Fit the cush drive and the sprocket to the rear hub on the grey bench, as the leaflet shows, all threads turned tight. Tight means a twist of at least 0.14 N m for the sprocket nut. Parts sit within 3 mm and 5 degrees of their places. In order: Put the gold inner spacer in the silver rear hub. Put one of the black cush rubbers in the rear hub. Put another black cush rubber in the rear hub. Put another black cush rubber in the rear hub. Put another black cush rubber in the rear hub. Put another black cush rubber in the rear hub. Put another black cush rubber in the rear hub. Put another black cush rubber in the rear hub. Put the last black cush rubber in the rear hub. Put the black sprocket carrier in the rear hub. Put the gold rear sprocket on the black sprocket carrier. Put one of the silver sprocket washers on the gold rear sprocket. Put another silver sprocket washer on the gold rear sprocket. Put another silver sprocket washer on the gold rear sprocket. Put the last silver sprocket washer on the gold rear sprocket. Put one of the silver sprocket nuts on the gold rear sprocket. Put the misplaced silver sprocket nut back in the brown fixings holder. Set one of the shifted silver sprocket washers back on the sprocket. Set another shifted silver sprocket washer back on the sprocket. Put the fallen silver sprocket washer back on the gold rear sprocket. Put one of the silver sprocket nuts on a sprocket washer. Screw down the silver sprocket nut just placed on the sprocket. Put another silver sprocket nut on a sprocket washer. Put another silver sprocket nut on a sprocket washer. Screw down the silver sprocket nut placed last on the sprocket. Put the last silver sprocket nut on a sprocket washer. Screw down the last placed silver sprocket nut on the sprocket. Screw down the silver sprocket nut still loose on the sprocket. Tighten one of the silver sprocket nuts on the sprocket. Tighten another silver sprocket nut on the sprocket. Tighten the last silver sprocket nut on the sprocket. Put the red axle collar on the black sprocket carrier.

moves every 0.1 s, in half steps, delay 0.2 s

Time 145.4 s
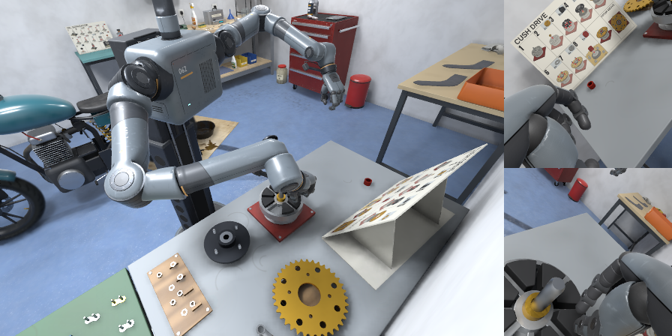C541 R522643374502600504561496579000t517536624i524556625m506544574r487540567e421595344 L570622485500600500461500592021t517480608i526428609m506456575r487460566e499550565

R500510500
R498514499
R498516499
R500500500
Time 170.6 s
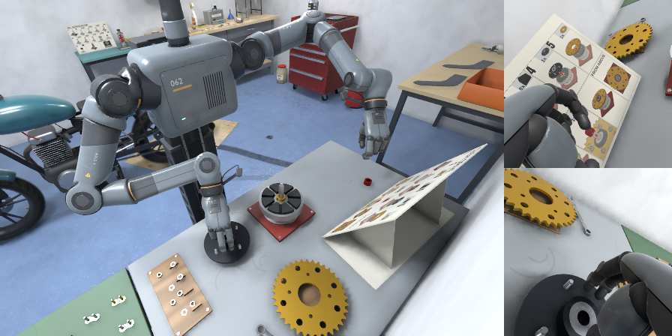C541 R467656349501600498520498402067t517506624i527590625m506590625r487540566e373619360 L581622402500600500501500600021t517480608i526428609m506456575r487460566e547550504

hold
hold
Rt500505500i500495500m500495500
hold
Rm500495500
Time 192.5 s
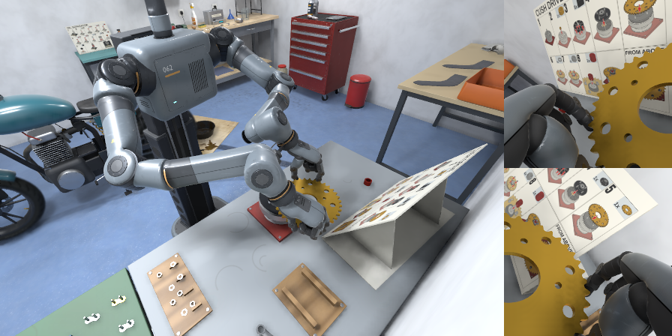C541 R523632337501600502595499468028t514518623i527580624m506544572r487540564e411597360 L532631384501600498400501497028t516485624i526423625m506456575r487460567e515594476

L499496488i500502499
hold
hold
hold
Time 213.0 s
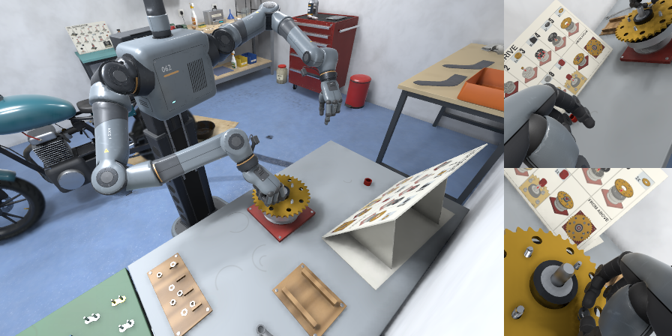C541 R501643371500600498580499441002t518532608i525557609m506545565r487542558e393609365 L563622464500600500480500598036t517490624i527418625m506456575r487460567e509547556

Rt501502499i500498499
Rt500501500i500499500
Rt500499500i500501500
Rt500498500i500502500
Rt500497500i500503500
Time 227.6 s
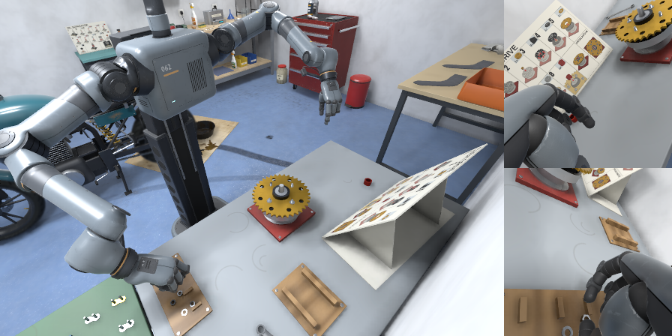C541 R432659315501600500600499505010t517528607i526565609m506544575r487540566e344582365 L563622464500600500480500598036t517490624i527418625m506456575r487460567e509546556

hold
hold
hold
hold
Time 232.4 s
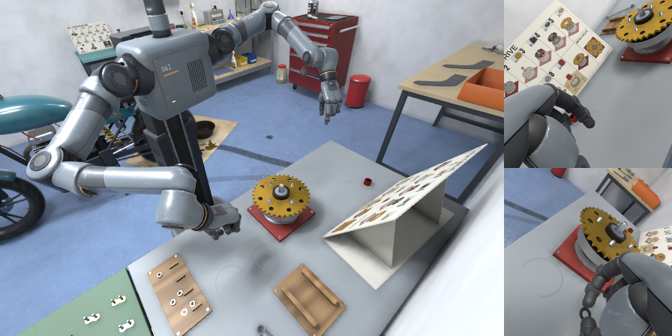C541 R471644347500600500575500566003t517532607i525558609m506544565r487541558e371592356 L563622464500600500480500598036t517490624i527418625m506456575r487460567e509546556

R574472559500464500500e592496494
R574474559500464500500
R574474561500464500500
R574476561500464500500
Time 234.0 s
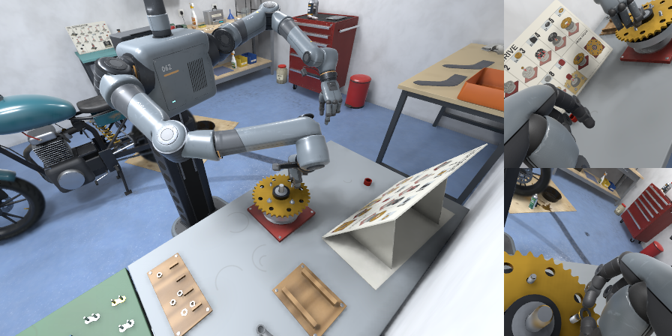C541 R522640388500600500497500600003t517532607i525558609m506544565r487541558e440587374 L563622464500600500480500598036t517490624i527418625m506456575r487460567e509546556

hold
hold
R500500500
hold
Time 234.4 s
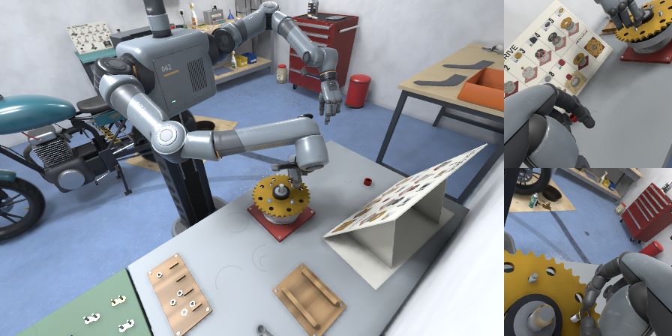C541 R522640388500600500498500600003t517532607i525558609m506544565r487541558e440587374 L563622464500600500480500598036t517490624i527418625m506456575r487460567e509546556

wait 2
R498502501
R496506499498500499500
R495510497
R498510499
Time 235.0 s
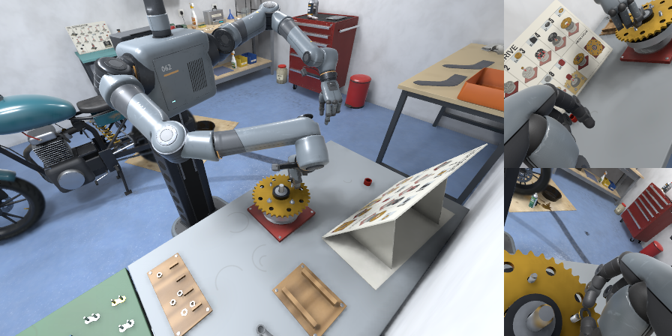C541 R522641388500600499498501600003t517532607i525558609m506544565r487541558e439587374 L563622464500600500480500598036t517490624i527418625m506456575r487460567e509546556

R498510501
R500508500
R500504500
hold
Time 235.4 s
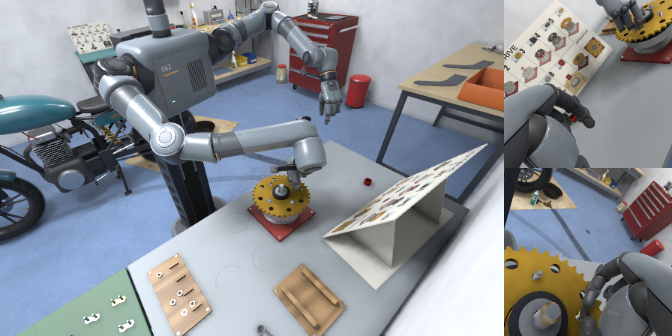C541 R521642388500600498498502600003t517532607i525558609m506544565r487541558e439588374 L563622464500600500480500598036t517490624i527418625m506456575r487460567e509546556

hold
Rt502504499i500497499m500501500r500501499
Rt502503499
Rt500501500i500499500m500500499r500501500
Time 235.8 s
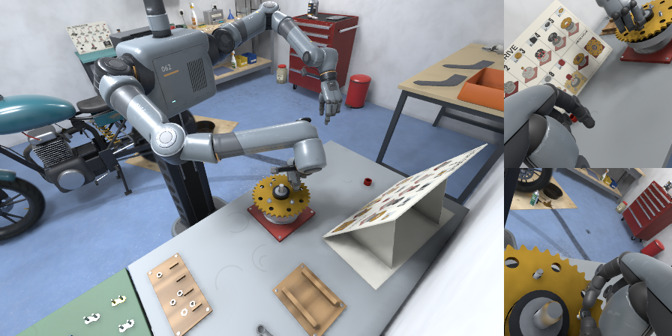C541 R522643388500600498498502600003t517531607i525558609m506544565r487541558e439588374 L563622464500600500480500598036t517490624i527418625m506456575r487460567e509546556

Rt499499500i500500499m500499500r500499501
Rt499498500i500501500
Rt499497500i500503500
Rt500497500i500505500m500500502r500500502
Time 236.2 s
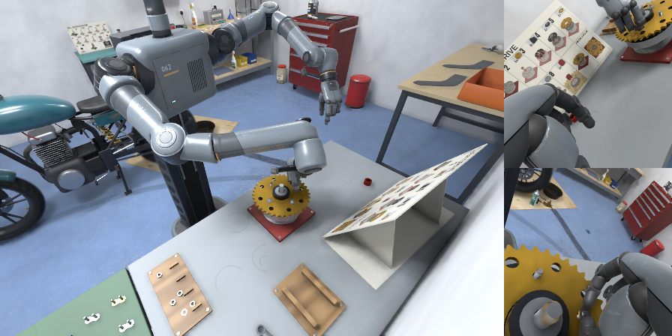C541 R522643388500600498498502600003t517531607i525558608m506544565r487541559e439588374 L563622464500600500480500598036t517490624i527418625m506456575r487460567e509546556

Rt500499500m500500506r500499504
Ri500503500m500500506r500499506
Rm500500506r500499505
Rm500500504r500500504
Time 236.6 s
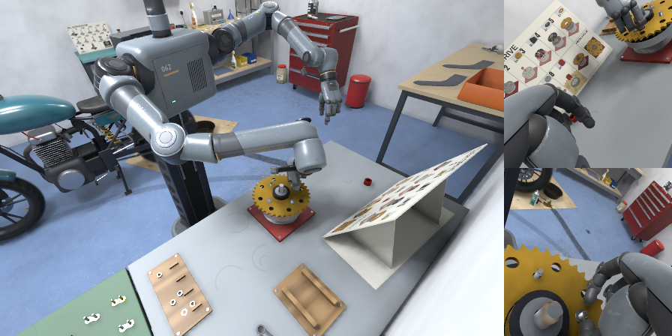C541 R522643388500600498498502600008t517529607i525562608m506543569r487540561e439588374 L563622464500600500480500598036t517490624i527418625m506456575r487460567e509546556

Rm500500503
hold
hold
R500476500t500499500i500502500
R498452499500502500500m500500501
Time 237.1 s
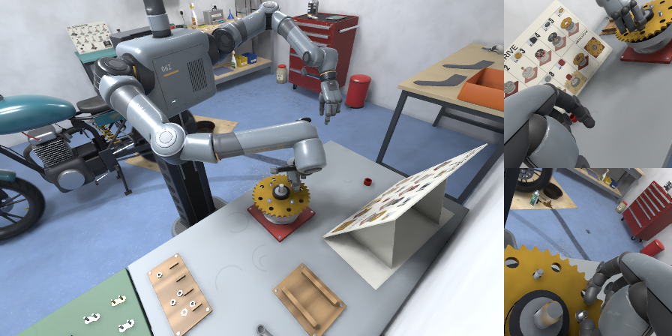C541 R522643388500600498498502600008t517529607i525563609m506543574r487540566e439588374 L563622464500600500480500598036t517490624i527418625m506456575r487460567e509546556

R492434494500508500500e484478471
R484432486500514500500e474484465
R474454472500524500500e457500462
R465482462501532502500e442510460
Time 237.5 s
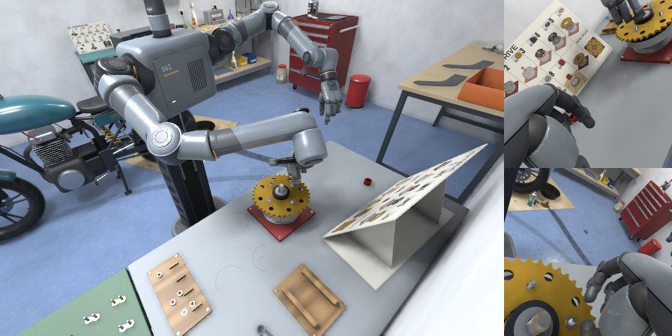C541 R521634388500600498500502600009t517528607i526565609m506543575r487540566e437585370 L563622464500600500480500598036t517490624i527418625m506456575r487460567e509546556

R462496456502536501500
R462500456502536499500
R462502456500536500500
R462502456500536500500
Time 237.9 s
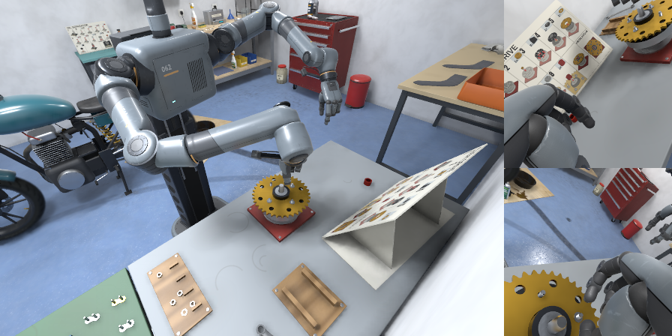C541 R514628380500600498522502597010t517528607i526565609m506543575r487540566e425587362 L563622464500600500480500598036t517490624i527418625m506456575r487460567e509546556

R462506458500536500500
R462508458500536500500
R462508458500536500500
R462510458500536500500
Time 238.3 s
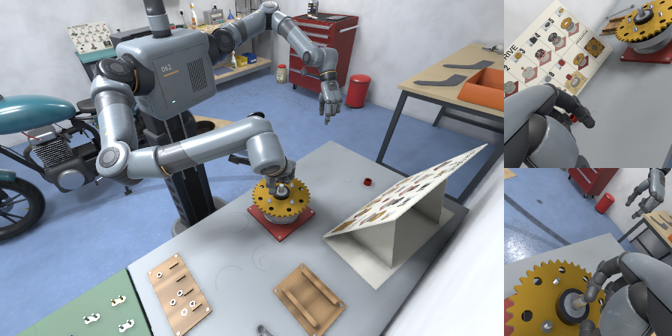C541 R505629370499600499551502586010t517528607i526565609m506543575r487540566e406590355 L563622464500600500480500598036t517490624i527418625m506456575r487460567e509546556

R462512458500536500500
R462512458500536500500
R464514458500534500500
R464516458500536500500
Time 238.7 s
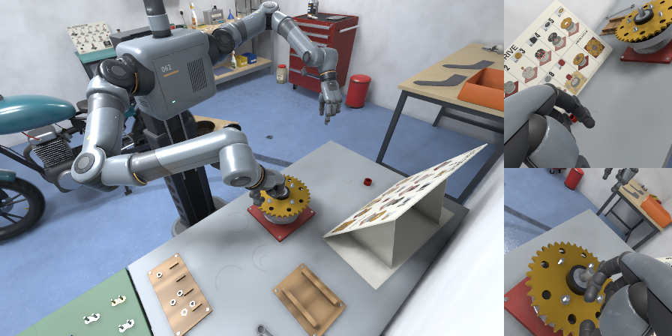C541 R498631361499600499571502571010t517528607i526565609m506543575r487540566e396591354 L563622464500600500480500598036t517490624i527418625m506456575r487460567e509546556

R462516458499536498500
R462516458499536498500
R462516458500536500500
R462516458500536500500
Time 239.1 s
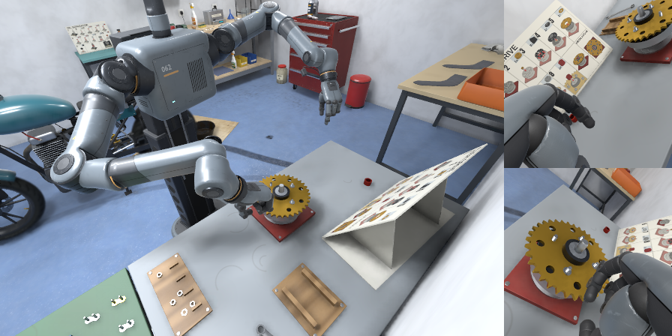C541 R490634352499600499587501549010t517528607i526565609m506543575r487540566e383592354 L563622464500600500480500598036t517490624i527418625m506456575r487460567e509546556

R465516460500536500500
R462516458500536500500
R462514458500536500500
R462516458500536500500
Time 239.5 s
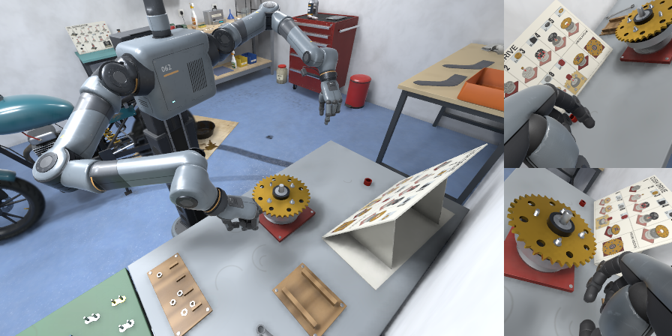C541 R481637343499600500597501523010t517528607i526565609m506543575r487540566e372591356 L563622464500600500480500598036t517490624i527418625m506456575r487460567e509546556

R465516460498536501500
R465516460498536501500
R462516458500536500500
R462514458499536498500
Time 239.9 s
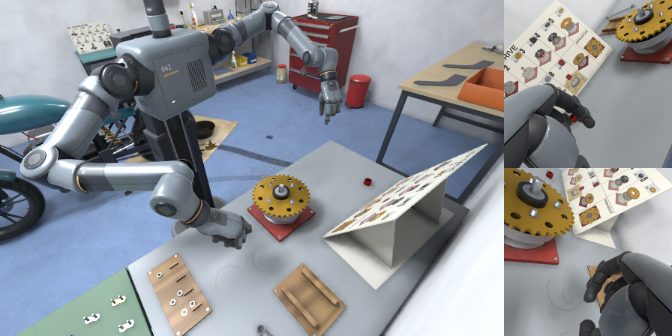C541 R473641334499600500600501496010t517528607i526565609m506543575r487540566e364591358 L563622464500600500480500598036t517490624i527418625m506456575r487460567e509546556

R462516458498536501500
R465516460498536501500
R465516460500536500500
R462516458500536500500e482504511
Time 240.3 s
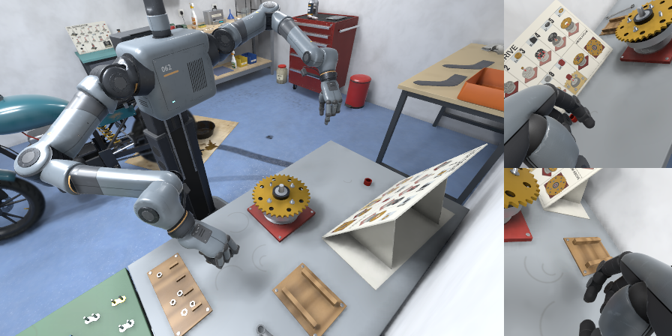C541 R465644325499600500595501468010t517528607i526565609m506543575r487540566e357591361 L563622464500600500480500598036t517490624i527418625m506456575r487460567e509546556

R462516458500536500500
R462516458500536500500
R465514460498536501500
R465516460498536501500
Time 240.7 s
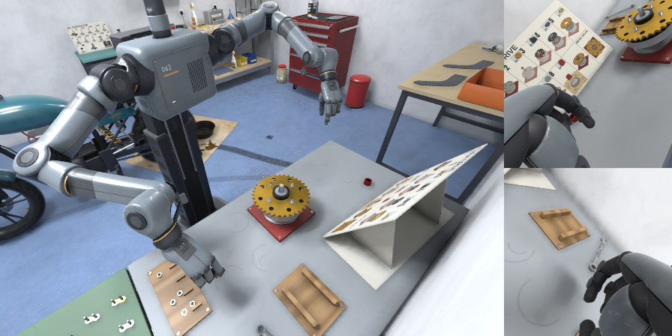C541 R457648316499600500583501444010t517528607i526565609m506543575r487540566e354593363 L563622464500600500480500598036t517490624i527418625m506456575r487460567e509547556

R462520458500536500500
R465524460499536498500
R467538463498532501500
R471554468498528501500
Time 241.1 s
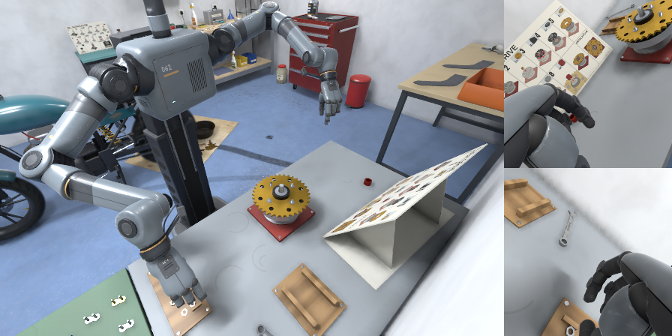C541 R449651306500600500564500423010t517528607i526565609m506543575r487540566e353597366 L563622464500600500480500598036t517490624i527418625m506456575r487460567e509546556

R482554480500516500500
R494544493500506500500
R499524498
hold
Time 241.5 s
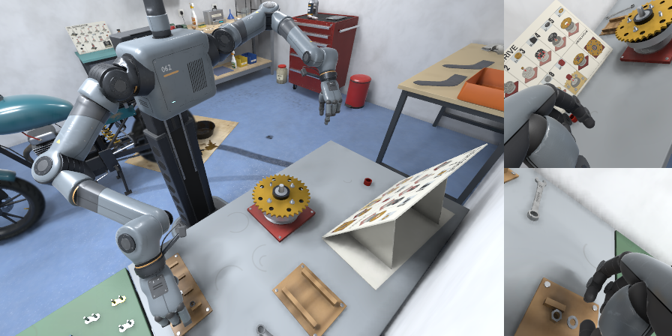C541 R443662300500600500548500412010t517528607i526565609m506543575r487540566e355603369 L563622464500600500480500598036t517490624i527418625m506456575r487460567e509546556

hold
hold
R500502500
R501508502
R501510502
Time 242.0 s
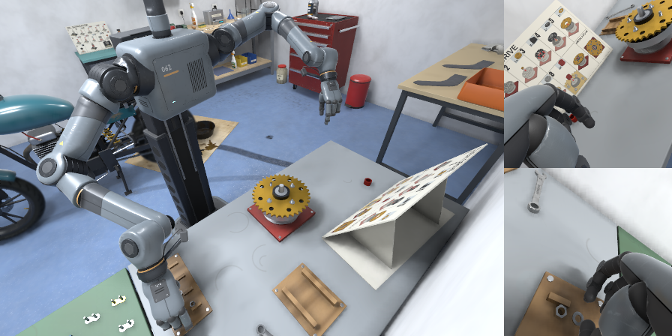C541 R443665299500600500547500412010t517528607i526565609m506543575r487540566e356604370 L563622464500600500480500598036t517490624i527418625m506456575r487460567e509546556

R500510500
R500510500
R500510500
R500510500
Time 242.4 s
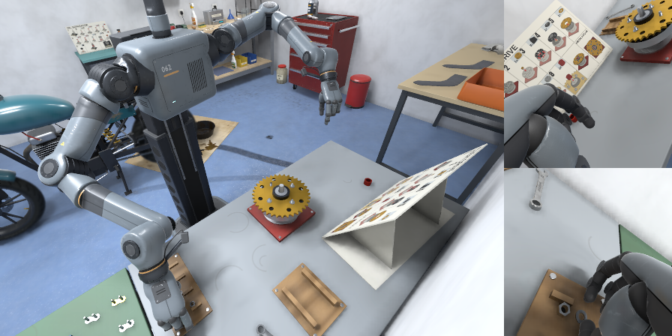C541 R443667300500600500547500412010t517528607i526565609m506543575r487540566e356605370 L563622464500600500480500598036t517490624i527418625m506456575r487460567e509546556

R500510500
R500508500
R500500500t501500501
hold
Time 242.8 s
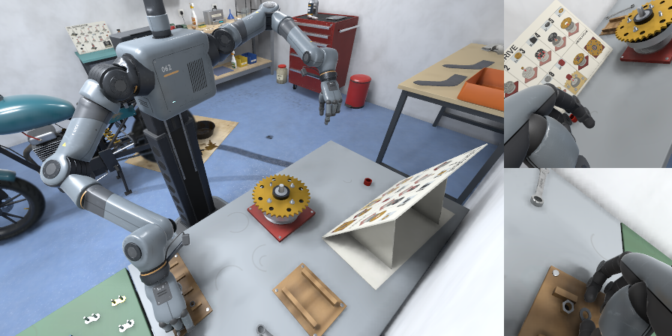C541 R443669300500600499547500412010t517528607i526565609m506543575r487540566e357606371 L563622464500600500480500598036t517490624i527418625m506456575r487460567e509546556

hold
hold
hold
hold
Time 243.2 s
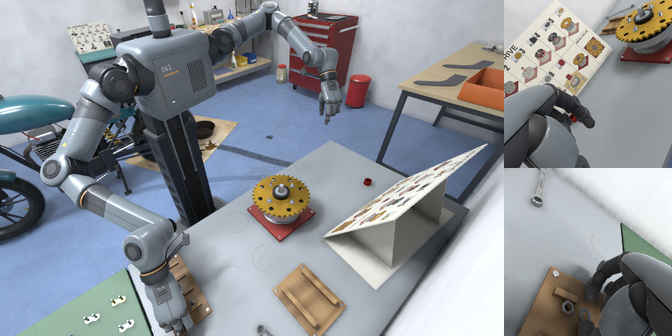C541 R443668300500600500547500412010t517528608i526565609m506543575r487540566e357606370 L563622464500600500480500598036t517490624i527418625m506456575r487460567e509547556

Rt500502500i500498500
Rt500504500i500495500
hold
Ri500495500
Rt500502500i500495500
Ri500495500
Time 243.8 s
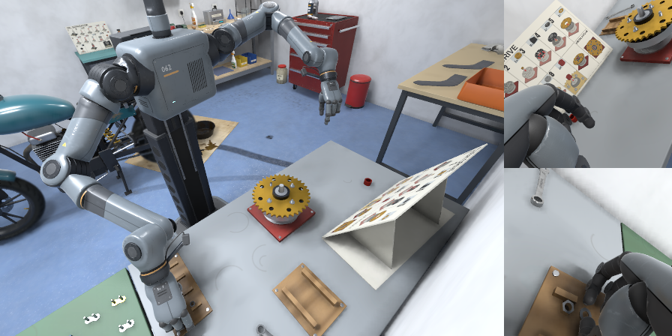C541 R443668300500600500547500412004t518531608i525561609m506543575r487540566e357606370 L563622464500600500480500598036t517490624i527418625m506456575r487460567e509547556

Rt500502500i500495500
Rt500499499i500499499
R498502501t500502498i500497497m500500497r500500498
Rr500500497
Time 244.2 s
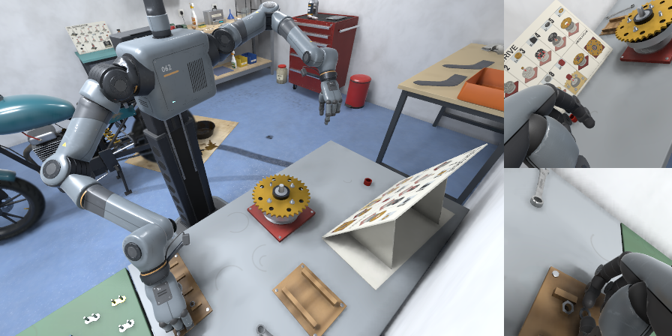C541 R443668300500600500547500412002t517532608i525557610m506543575r487540566e357606370 L563622464500600500480500598036t517490624i527418625m506456575r487460567e509546556

R500502500t501505499i500496499m500500497
R500502500m500500497r500500497
Rt501504499m500500497r500500497
R500504500i500496498m500500497
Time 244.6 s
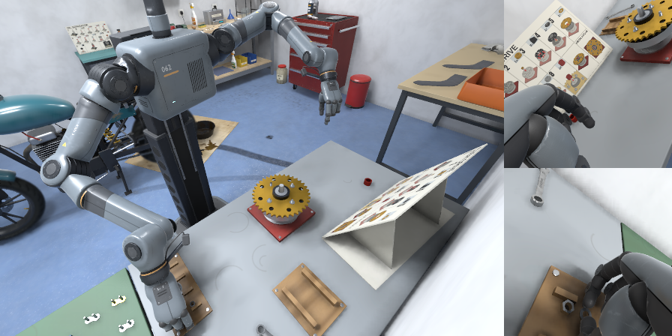C541 R443668300500600500547500412002t517532607i525557609m506544572r487540563e357606371 L563622464500600500480500598036t517490624i527418625m506456575r487460567e509546556

Rm500500497r500500497
hold
Rm500500497r500501498
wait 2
R500490500m500501499r500501499
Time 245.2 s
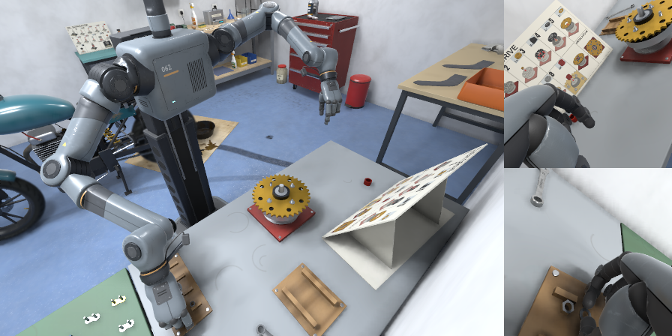C541 R443668300500600499547500412002t517532607i525557609m506544567r487541559e357606371 L563622464500600500480500598036t517490624i527418625m506456575r487460567e509546556

R501478502
R506458509500494500500
R513448519500486500500
R523454533500476500500
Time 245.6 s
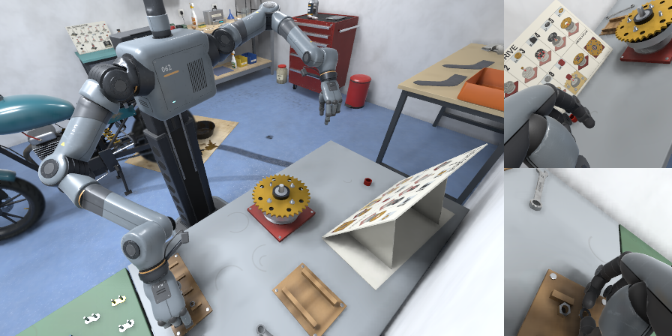C541 R443665300500600500548500412003t517532607i525557609m506544565r487542558e356605370 L563622464500600500480500598036t517490624i527418625m506456575r487460567e509547556

R531468546500468500500
R534480549500464500500
R536482550500464500500
R536482550502464499500
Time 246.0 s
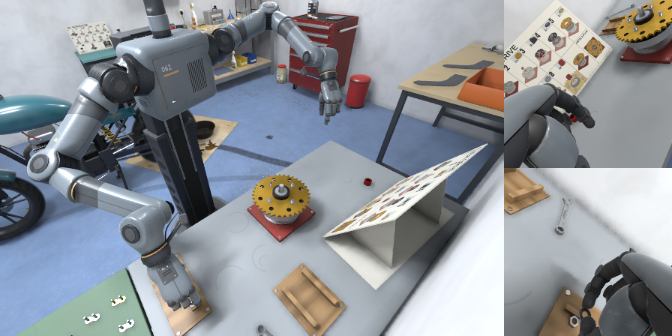C541 R449656309500600499567499425003t517532607i525557609m506545565r487542558e353599368 L563622464500600500480500598036t517490624i527418625m506456575r487460567e509547556

R534482549502464499500
R534482551500464500500
R536482550500464500500
R536484549502464499500
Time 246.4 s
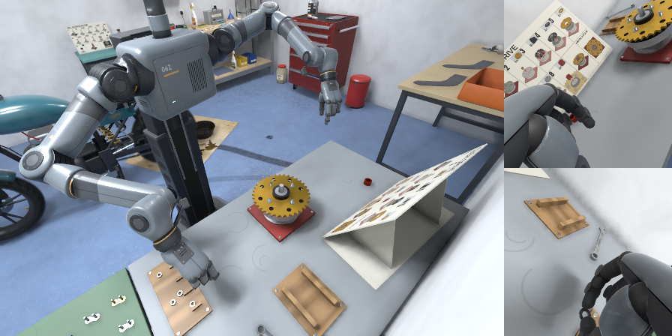C541 R457652320500600499584500446003t517532607i525557609m506545565r487542558e353595366 L563622464500600500480500598036t517490624i527418625m506456575r487460567e509546556

R536482549502464499500
R534484551501464502500
R534482551500464500500
R534482549502464499500
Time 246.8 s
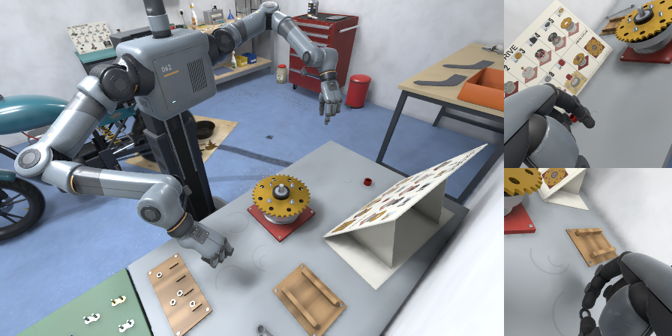C541 R464649330500600499595500468003t517532607i525557609m506545565r487542558e355593363 L563622464500600500480500598036t517490624i527418625m506456575r487460567e509546556

R536482549502464499500
R536482549500464500500
R536482550500464500500
R534482549500464500500
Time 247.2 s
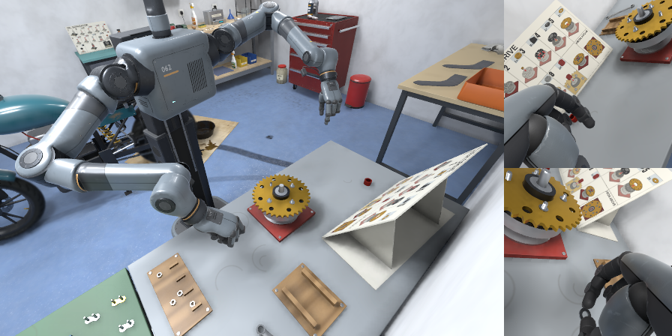C541 R473645342500600499600500499003t517532607i525557609m506545565r487542558e361591359 L563622464500600500480500598036t517490624i527418625m506456575r487460567e509546556

R534482551502464499500
R534482551502464499500
R534484549500466500500
R536484549500466500500
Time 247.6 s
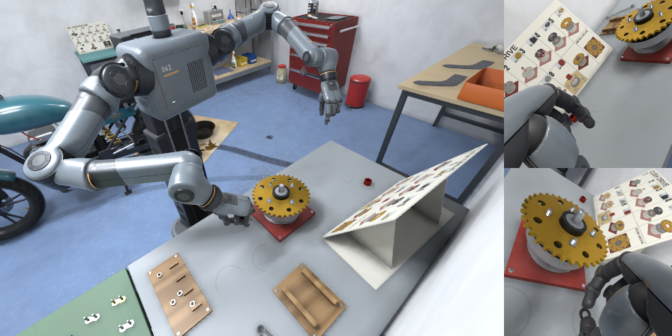C541 R479641352500600500597500523003t517532607i525557609m506545565r487542558e367591357 L563622464500600500480500598036t517490624i527418625m506456575r487460567e509546556

R536484549501464502500
R534484551502464501500
R534484551502464499500
R536484550500464500500
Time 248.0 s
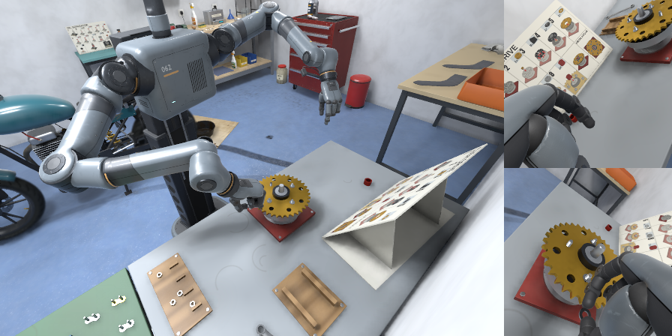C541 R487638363500600499588501548003t517532607i525557609m506545565r487542558e377592355 L563622464500600500480500598036t517490624i527418625m506456575r487460567e509546556

R534486551500464500500
R534486551500464500500
R534486551500464500500
R536486549500466500500
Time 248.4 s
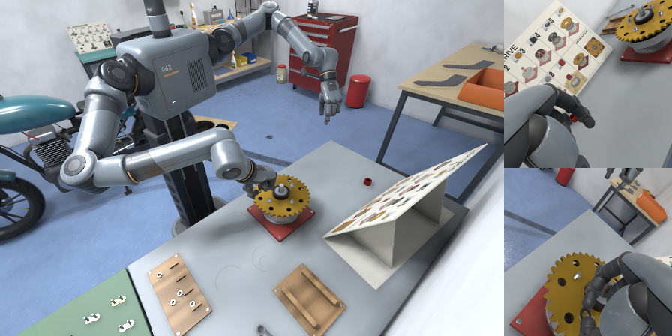C541 R495635374500600500571500571003t517532607i525557609m506545565r487542558e390593354 L563622464500600500480500598036t517490624i527418625m506456575r487460567e509546556

R536492549500466500500
R531506546500466500500
R525522539500470500500
R514534523502482499500
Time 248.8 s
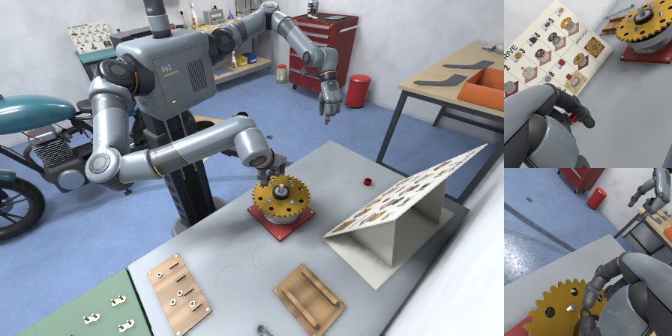C541 R502633385500600499549500587003t517532607i525557609m506545565r487542558e404593356 L563622464500600500480500598036t517490624i527418625m506456575r487460567e509546556

R506536507500492500500
R500524500500498500500
hold
hold
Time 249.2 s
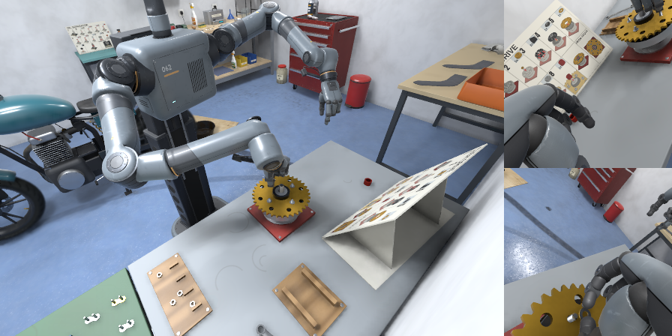C541 R505640389499600500538500592003t517532607i525557609m506545565r487542558e411595359 L563622464500600500480500598036t517490624i527418625m506456575r487460567e509546556

hold
hold
R496502501
R492506502
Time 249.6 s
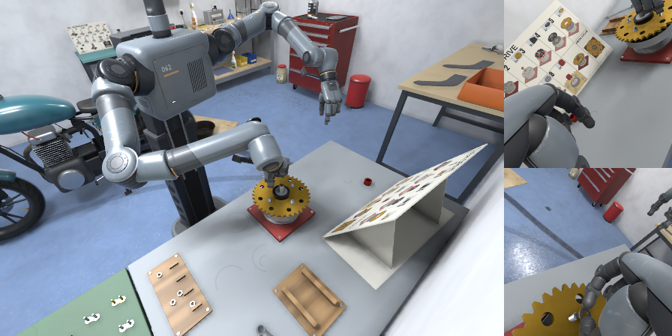C541 R505640389500600500539500592003t517532607i525557609m506545565r487542558e411595360 L563622464500600500480500598036t517490624i527418625m506456575r487460567e509546556

R492508502499500498500
R494510502
R498510501
R500510500
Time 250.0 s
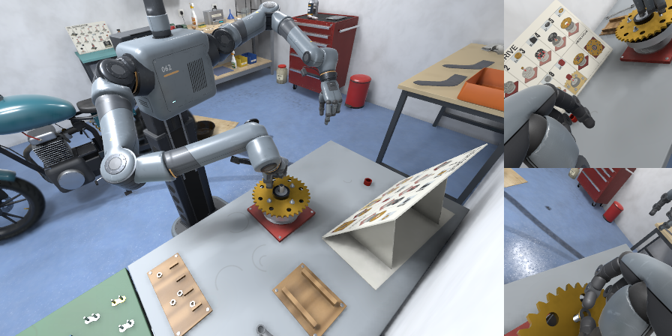C541 R504641390501600500539500592003t517532607i525557609m506545565r487542558e410596359 L563622464500600500480500598036t517490624i527418625m506456575r487460567e509547556

R500508500
hold
hold
Rt501504499
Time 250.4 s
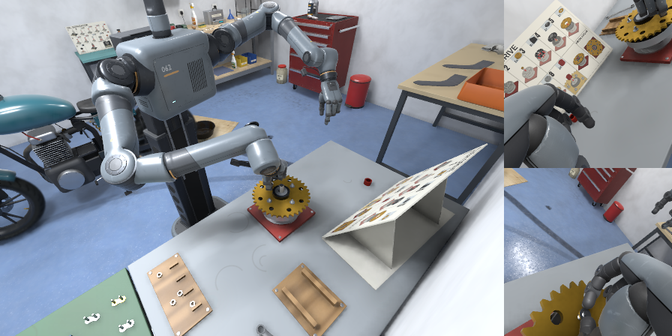C541 R504643390501600500539500592003t517532607i525557609m506545565r487542558e409597360 L563622464500600500480500598036t517490624i527418625m506456575r487460567e509547556

Rt500502499i500498499
Rt500499500i500501500
hold
Rt500498500i500502500
Rt500496500i501506500m500499503r500499503
